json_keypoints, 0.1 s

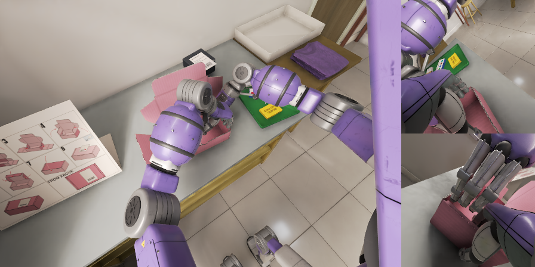R 566 -159 823, 6 4 -100, -1 100 4, 23, tips 15 28 124, 21 65 125, 4 66 125, -12 66 121. L 504 -104 901, 9 19 -98, 13 97 20, 76, tips 15 -3 124, 21 -97 125, 4 -91 125, -12 -92 122. Base. Camera 243 101 1453, 44 -24 -87, -56 -83 -6
{"right": {"points": [559.4, -163.9, 942.7, 566.2, -180.4, 822.1, 566.0, -137.9, 823.8], "thumb": [14.8, 28.1, 124.1], "index": [20.8, 65.5, 125.3], "middle": [4.0, 65.6, 125.0], "ring": [-12.3, 66.2, 121.3]}, "left": {"points": [493.5, -126.9, 1017.9, 510.7, -57.5, 910.2, 498.2, -151.0, 891.0], "thumb": [14.8, -2.6, 124.1], "index": [21.0, -96.9, 125.0], "middle": [4.3, -91.0, 125.3], "ring": [-12.3, -91.5, 121.7]}, "base": [0.0, 0.0, 0.000]}

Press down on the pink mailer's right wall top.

{"right": {"points": [559.0, -163.9, 942.6, 565.8, -180.2, 822.0, 565.6, -138.0, 823.7], "thumb": [14.6, 28.0, 124.1], "index": [20.8, 66.3, 125.4], "middle": [4.0, 65.8, 125.0], "ring": [-12.3, 66.3, 121.3]}, "left": {"points": [493.1, -128.1, 1030.6, 510.6, -58.3, 923.6, 498.5, -149.9, 903.6], "thumb": [14.9, -2.5, 124.0], "index": [21.0, -91.8, 125.0], "middle": [4.3, -91.3, 125.3], "ring": [-12.4, -91.4, 121.7]}, "base": [0.0, 0.1, 0.000]}
